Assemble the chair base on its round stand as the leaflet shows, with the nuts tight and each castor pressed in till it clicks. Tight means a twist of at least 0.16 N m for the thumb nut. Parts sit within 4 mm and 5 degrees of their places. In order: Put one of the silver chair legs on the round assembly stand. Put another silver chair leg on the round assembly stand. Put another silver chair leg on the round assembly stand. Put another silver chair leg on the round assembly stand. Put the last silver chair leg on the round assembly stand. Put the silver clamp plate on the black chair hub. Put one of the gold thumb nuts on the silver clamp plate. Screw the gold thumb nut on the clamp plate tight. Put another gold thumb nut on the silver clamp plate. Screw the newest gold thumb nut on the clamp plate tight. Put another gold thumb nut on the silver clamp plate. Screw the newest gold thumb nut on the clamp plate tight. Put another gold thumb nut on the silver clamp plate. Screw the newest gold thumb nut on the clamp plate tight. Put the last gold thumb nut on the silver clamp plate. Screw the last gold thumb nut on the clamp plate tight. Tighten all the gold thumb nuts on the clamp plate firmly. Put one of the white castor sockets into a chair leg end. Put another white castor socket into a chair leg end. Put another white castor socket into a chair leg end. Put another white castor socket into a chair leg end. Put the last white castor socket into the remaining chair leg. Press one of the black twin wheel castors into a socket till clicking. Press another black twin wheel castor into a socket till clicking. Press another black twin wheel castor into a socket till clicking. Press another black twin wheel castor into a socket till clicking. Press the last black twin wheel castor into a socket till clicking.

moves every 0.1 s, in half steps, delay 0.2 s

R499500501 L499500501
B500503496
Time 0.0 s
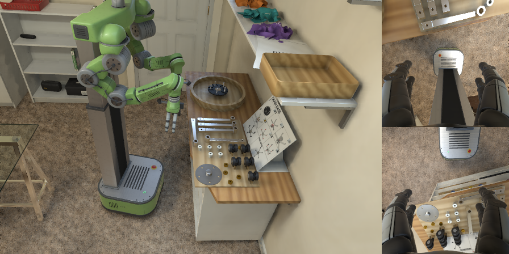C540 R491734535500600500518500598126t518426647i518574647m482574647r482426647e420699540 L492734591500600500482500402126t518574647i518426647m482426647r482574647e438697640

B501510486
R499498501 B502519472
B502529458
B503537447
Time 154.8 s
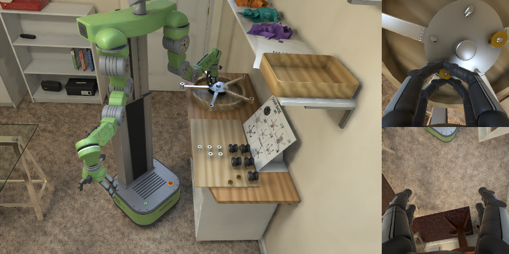C540 R414746430500600500598500480126t518426647i518574647m482574647r482426647e421702504 L560771698501600500554499416000t519501645i518493646m482498645r482508648e515715636

hold
L496500499500506500500t499494497
L496500499500512500500t499498498i500509495m500506497r500487493
L496498499500502500500t499506500i500501498m500497500r500496496
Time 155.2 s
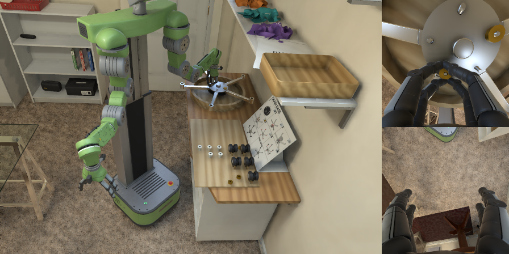C540 R414746430500600500598500480126t518426647i518574647m482574647r482426647e421702504 L560771698501600500551500414000t519500645i518493646m482498645r482508648e515715636

L497494497500482500500t499511501i500496500m500491501r500503498
L497494497500442500500t499512502i500494501m500491502r500504499
L497496497500404500500t499510502i500494501
L497496500500388500500t499506501i500497501
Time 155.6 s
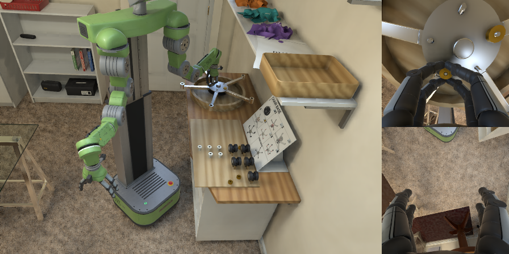C540 R415746430500600500598500480126t518426647i518574647m482574647r482426647e421702504 L560771698500600500564500424003t519509646i518490646m482491646r482510646e515715636

L499498501500386500500t500502501
L500500500500386500500t500499500
L500498500500386500500t500497500i500501500
L500498500500386500500
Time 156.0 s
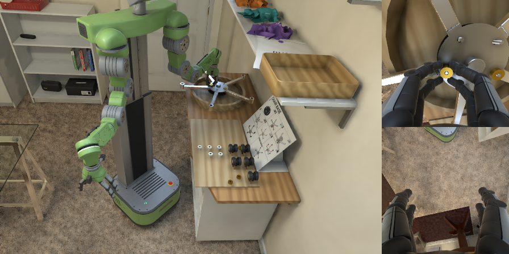C540 R414746430500600500598500480126t518426647i518574647m482574647r482426647e421702504 L559770698500600500600500498011t518514647i518487647m482488647r482512647e515716636

L497498500500386500500
L497498500500386500500
L500498500500384500500
L500500500500386500500
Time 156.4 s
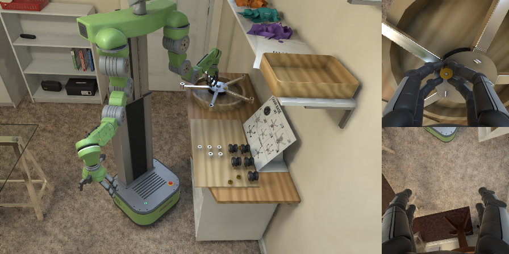C540 R414746430500600500598500480126t518426647i518574647m482574647r482426647e421702504 L559770698501600500566499575008t518512647i518488647m482488647r482512647e515717636

L497500500499386499500
L497500500499386499500
L499498501499386501500
L499498499499386501500
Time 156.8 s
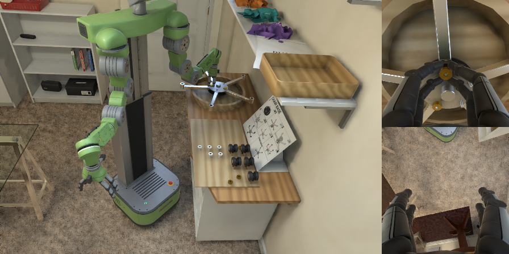C540 R414746430500600500598500480126t518426647i518574647m482574647r482426647e421702504 L560770698501600500486500599008t518512647i518488647m482488647r482512647e515718636

L500498500500386500500
L499500501499386499500
L499500501499386499500m500501499
L499500499500386500500
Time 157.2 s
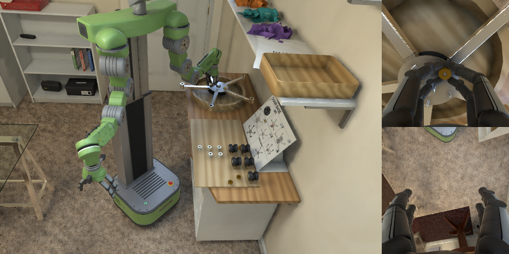C540 R414746430500600500598500480126t518426647i518574647m482574647r482426647e421702504 L560770698500600500416500553008t518512647i518488647m482488647r482512647e515719636

L499498499500386500500
L499498499500386500500
L497498500500384500500
L497500500499386499500
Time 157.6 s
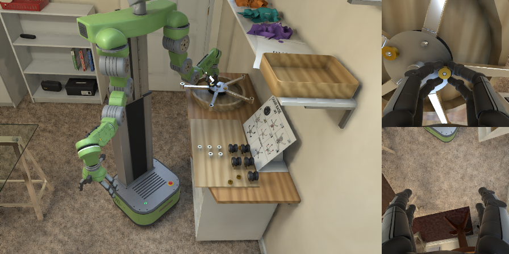C540 R414746430500600500598500480126t518426647i518574647m482574647r482426647e421702504 L560770698500600500404500470008t518512647i518488647m482488646r482512647e515719636

L499498501499386499500
L500498500500386500500
L499500499500394500500
L497500500500434500500
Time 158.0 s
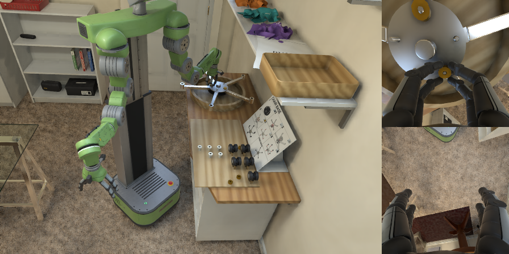C540 R414746430500600500598500480126t518426647i518574647m482574647r482426647e421702504 L560770698500600500461500408008t518512647i518488647m482488646r482512647e515719636

L497498500500476500500
hold
hold
L500502500500494500500i500503500m500502501r500497500
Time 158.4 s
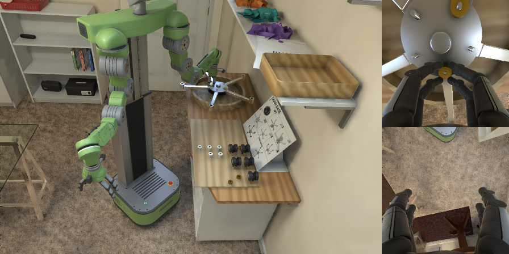C540 R414746430500600500598500480126t518426647i518574647m482574647r482426647e421702504 L559770698500600500490500401008t518512647i518488647m482488646r482512647e515720636

L500506500500486500500i500505500m500504501r500495500
L500504500500486500500i500505500m500505500r500494500
L500500500500488500500i500506500m500506500r500494500
L499500499500490500500t500497498i500504498m500504498r500497498
